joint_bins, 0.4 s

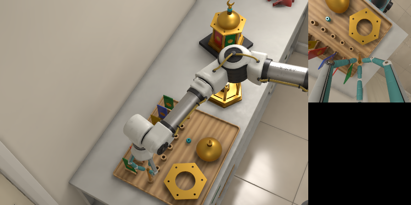R joints 83 8 -97 79 85 -81 -19, 611 72 989, 0 0 -100, 0 100 0, 20, tips 0 -17 199, 14 8 199, -14 8 199. Torso joints 503. Base. Camera 268 535 2274, 28 -48 -83, -91 -40 -8

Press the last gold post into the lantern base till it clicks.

128 128 128 128 128 128 128 21 128 131 128 126 126 128 131 126 128 128 128 128 128
